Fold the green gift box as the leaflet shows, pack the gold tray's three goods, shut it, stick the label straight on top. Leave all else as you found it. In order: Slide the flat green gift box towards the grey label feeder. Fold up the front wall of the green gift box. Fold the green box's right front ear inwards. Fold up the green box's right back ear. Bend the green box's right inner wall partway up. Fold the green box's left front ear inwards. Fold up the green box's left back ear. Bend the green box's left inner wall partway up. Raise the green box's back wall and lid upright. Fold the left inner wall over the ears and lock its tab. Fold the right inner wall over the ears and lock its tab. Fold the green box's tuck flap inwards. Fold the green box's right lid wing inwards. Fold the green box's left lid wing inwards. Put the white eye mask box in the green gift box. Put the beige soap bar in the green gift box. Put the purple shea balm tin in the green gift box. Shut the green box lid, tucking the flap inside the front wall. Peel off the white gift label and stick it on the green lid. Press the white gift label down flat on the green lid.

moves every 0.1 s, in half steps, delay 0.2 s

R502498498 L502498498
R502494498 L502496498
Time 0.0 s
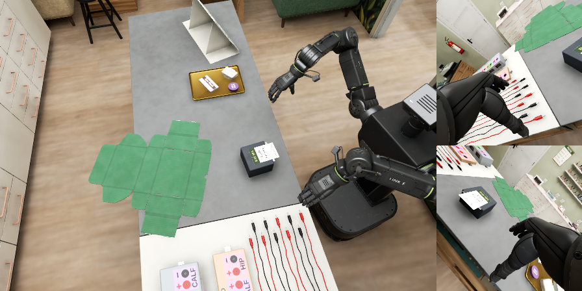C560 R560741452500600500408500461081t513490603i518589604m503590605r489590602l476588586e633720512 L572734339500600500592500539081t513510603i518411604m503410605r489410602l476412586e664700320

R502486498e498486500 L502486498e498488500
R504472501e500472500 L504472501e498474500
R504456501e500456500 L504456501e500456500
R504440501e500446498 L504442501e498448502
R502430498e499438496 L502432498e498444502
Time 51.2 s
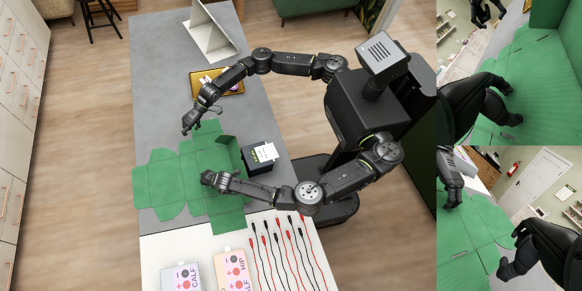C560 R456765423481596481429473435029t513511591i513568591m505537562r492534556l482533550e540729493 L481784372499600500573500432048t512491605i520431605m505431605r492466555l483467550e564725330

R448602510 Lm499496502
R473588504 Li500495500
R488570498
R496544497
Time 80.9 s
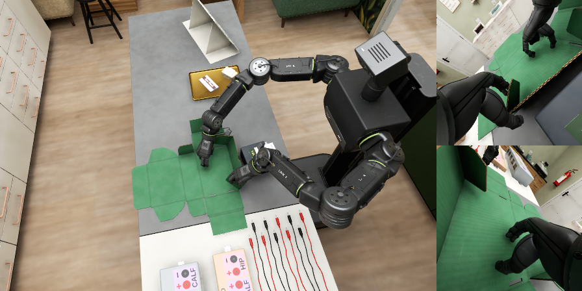C560 R477785400500600500461499408048t512507604i520569605m505567605r492534554l482533549e535724473 L512771369500600500598500518055t512496604i520429604m505429606r492466554l482467549e577702315

L492502501t500497500i500502501
L490502500t500496500i499505502
L490502500t501483499i499510501m500507499r500500498l500500498
L490502500t501477497i499513500m500510498
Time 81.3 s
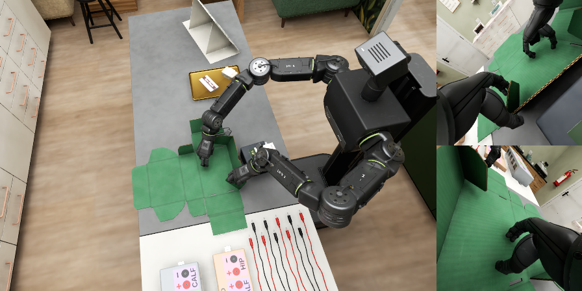C560 R477785400500600500461499408048t512507604i520569605m505567605r492534554l482533549e535724473 L511771369500600500598500518051t512493604i520429604m505430605r491466556l482467550e577702316

L490502502t503469492i499516497m500514496r500500497l501500498
L490502502t502475493i499514497m500511497l501500498
L490502502t501489497i500509498m500505499r500500498
L490500502t500500501i500511498m500506500r500500498l500500498
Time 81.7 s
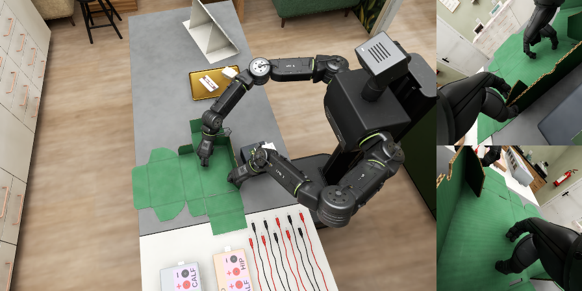C560 R477785400500600500461499408048t512507604i520569605m505567605r492534554l482533549e535724473 L510771369500600500598500518015t513470601i519443604m505443602r491466553l482467548e576702316

L489500504t500508503i500503501m500502502r500500498l500500498
L487502506t500505502i500500501m500500502
L487504508t500499499i500497500m500498500r500500501l500500501
L487504508t501492497i500500499m500500498
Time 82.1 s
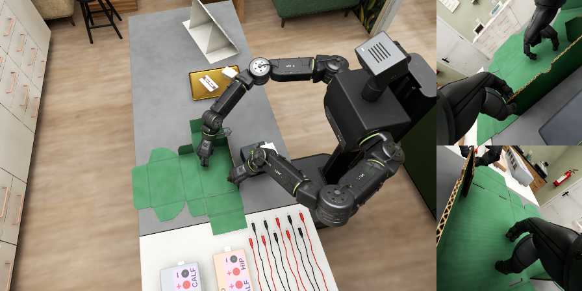C560 R477785400500600500461499408048t512507604i520569605m505567605r492534554l482533549e535724473 L508771370500600500598500518010t512471603i519450604m505448603r492466551l482467546e575702317

L489504508i500500499
L491504509t501504502i501495502m500498503r500500504l500500504
L491504509t502498501i500498501m500498503r500500503l501500503
L491506509t503487496i500505499m500503500r500499500l501500500
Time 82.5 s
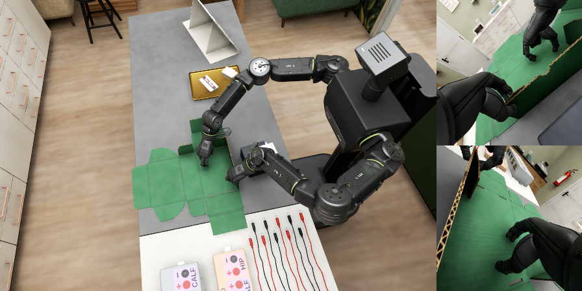C560 R477785400500600500461499408048t512507604i520569605m505567605r492534554l482533549e535724473 L507771371500600500598500518011t511472602i519448603m505448602r492467552l482467547e574703318

L495504507t504473488i498514495m499511495r500500498
L499502508t506466482i498515494m499513493
L499500508t507468482r500500498l500500498
L499500510t508468482i499512496m500508497r500500498
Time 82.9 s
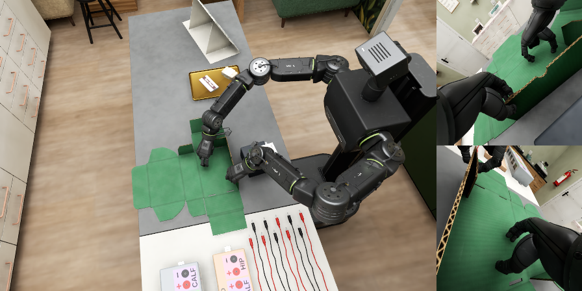C560 R477785400500600500461499408048t512507604i519569605m505567605r492534554l482533549e535724473 L507772372500600500598500518004t510469602i519452603m505453601r492466553l482467548e573703319

Li499513495m500509497r500500498l500500498
Lt508470483r500500498l500499498
L497500508t508475487i499511496m500508497r500500498
Lt507480491i499508497m500505498r500499498l500499498
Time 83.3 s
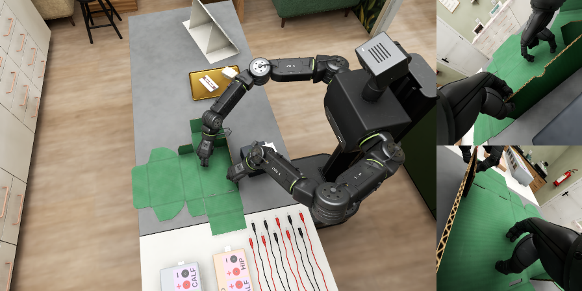C560 R477785400499600500461500408048t512507604i519569605m505567605r492534554l482533549e535724473 L507772372500600500598500518003t510467602i519451604m505453602r492467550l482466546e573703320

Lt506485494i499505498m500502499r500499498
Lt506489496i499503499m500501500l500499498
Lt506491497i500502499m500499500r500499499
Lt506492498i500502500
hold
Lt504489496i500505499m500503499r499499499
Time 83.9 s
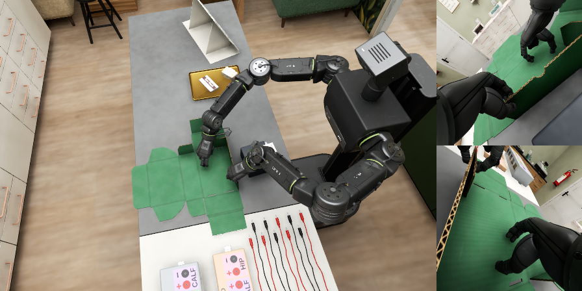C560 R477785400500600500461499408048t512507604i519569605m505567604r492534554l482533549e535724473 L507772372500600500598500518005t511468603i519450604m505452603r492465548l482465543e573703320

Lt502491497i500504499m500503499r500499500
L496500501t501497499i500501499m500501500
L494498501t500501500i500499500m500499500r500501500
L490486499t500501500i500498500m500498500r500501500e501486504
L490472499t500501500i500498500m500497500
L488450496t501501499i500497500m500497500
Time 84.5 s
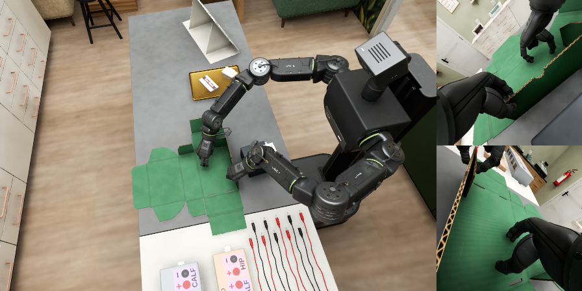C560 R477785400500600500461499408048t512507604i519569605m505567604r492534554l482533549e535724473 L507771373500600500598500518007t512470603i519449604m505451603r492464547l482465543e573703320

L488438498t501505500i500494500m500494501r500500501l500500501
L490446499t501513500i500487501m500487502r500501503
Lt501516501i500487501m500485502l500502504
Lt500512500i500492500m500490501r500501505l501502505
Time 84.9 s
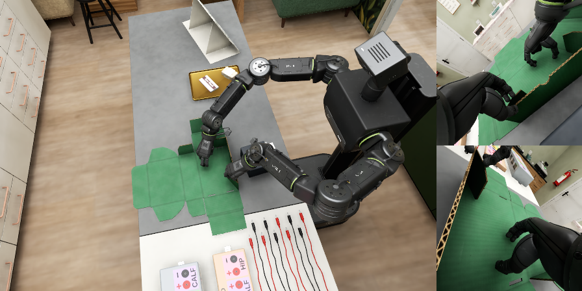C560 R477785400500600500461499408048t512507604i520569605m505567604r492534554l482533549e535724473 L505765372500600500598500518015t512474604i519445605m505447603r492465547l482465543e574699320

Lt500505500m500495500r500500504
Lr500500503l500500502
Lm500499500r500500502l500500501
Lr500500502l500500501
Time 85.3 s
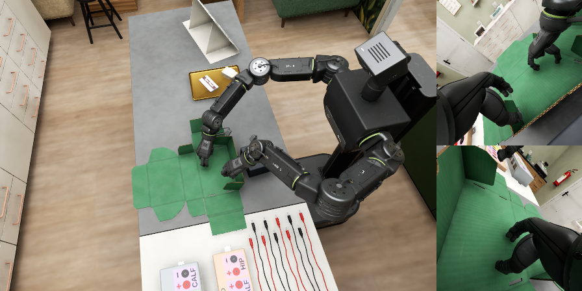C560 R477785400500600500461499408048t512507604i520569605m505567604r492534554l482533549e535724473 L505761372500600500598500518043t513489604i519433605m505433605r492466553l482467548e575698320

Ll500500501
Ll500500501
L498504500
hold
hold
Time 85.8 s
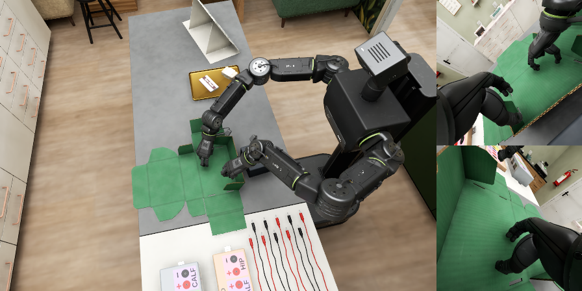C560 R477785400500600500461499408048t512507604i520569605m505567604r492534554l482533549e535724473 L505761372500600500598500518044t513489604i519433605m505432605r492466555l482467549e575698320

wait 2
Lt500501500i500498500m500501500
Lt500505501i499493501m499508497
Lt500513501i496486501m499524483
Lt500518499i495482499m500529467
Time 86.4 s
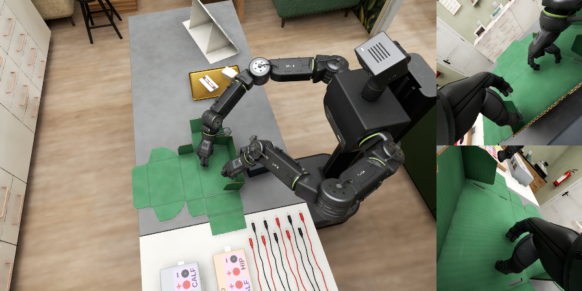C560 R477785400500600500461499408048t512507604i520569605m505567604r492534554l482533549e535724473 L505761372500600500598500518044t513489604i519432605m505433605r492466555l482467550e575698320

Lt500516498i495486498m501520464
Lm501508479
Lm501502492
Lm500500496
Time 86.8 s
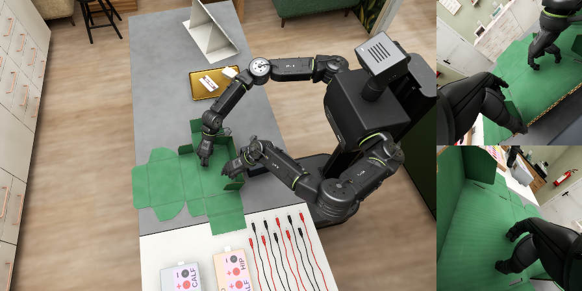C560 R477785400500600500461499408048t512507604i520569605m505567604r492534554l482533549e535724473 L505761372500600500598500518058t512508604i514412604m505463569r492466555l482467550e575698320

hold
hold
hold
L467500467501516508500t500493501i499503501
L433500435501532518500t500490499i499508500e522522463
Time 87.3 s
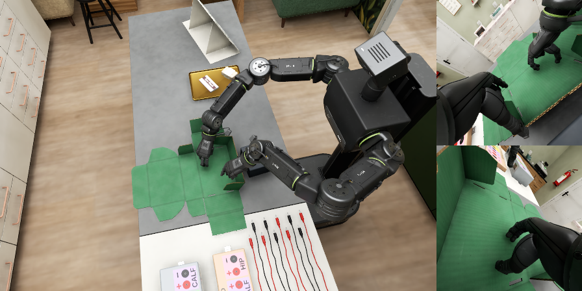C560 R477785400500600500461499408048t512507604i520569605m505567604r492534554l482533549e535724473 L505761372500600500598500518060t512510603i513412604m505464563r492466555l482467550e575698320

L407500405502546525500t500487494i499512494e527534454
L397502395502552529500t500487487i500512489e525540457
L393502393503554531500t500490488i500510487e515548468
L393504393503552533500t500496498i501502499m500500499
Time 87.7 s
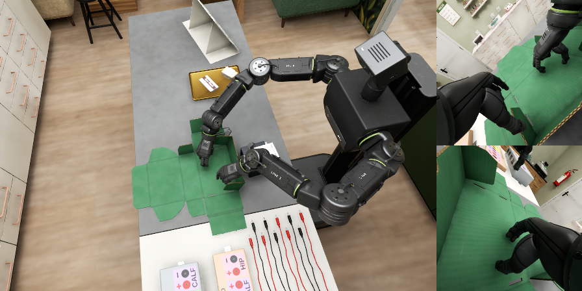C560 R477785400500600500461499408048t512507604i520569605m505567604r492534554l482533549e535724473 L497761365493600501600506505045t513500602i512422604m505464563r492466555l482467550e577700316

L394522399502542529500t500489498i501511497m500500498r500500498l501500499
L397542407500530524500t500498498i500502497m500499500r499500500l501500501
L399570418t500492497i501507497m500500499r500500499l501500500
L407590431t500504498i500496498m500500501r500500501l500500501
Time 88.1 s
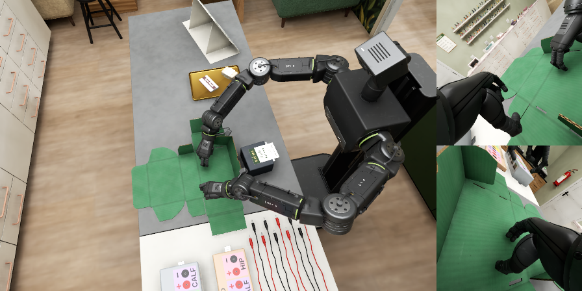C560 R477785400500600500461499408048t512507604i520569605m505567605r492534554l482533549e535724473 L481762349480598507595521477029t513489594i513432596m505464562r492466555l482467549e578709312

L429592449
L452582467
L475562480500500502500
L487546490
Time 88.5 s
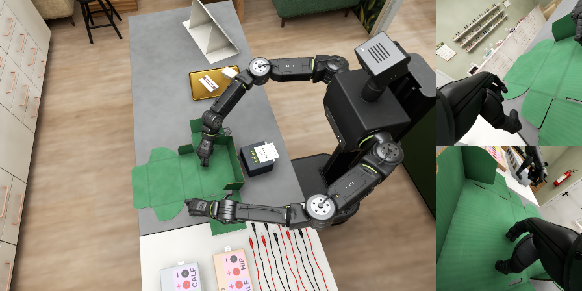C560 R477785400500600500461499408048t512507604i520569605m505567604r492534554l482533549e535724473 L466773338475596509592527470026t513487591i513434591m505463562r492466555l482467550e570726321

L494536497
L496534499
L498536502
L497538504
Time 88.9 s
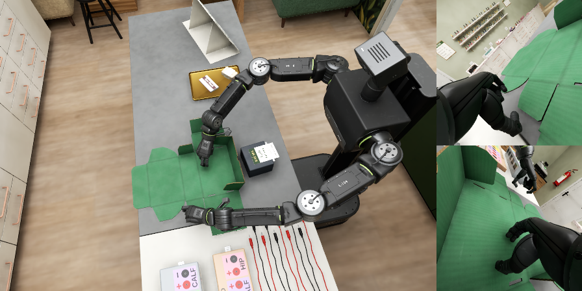C560 R477785400500600500461499408048t512507604i520569605m505567604r492534554l482533549e535724473 L463781335474596509591527470029t513489590i513432591m505463562r492466555l482467550e567733327

L497528504
hold
L497508508
L498506514
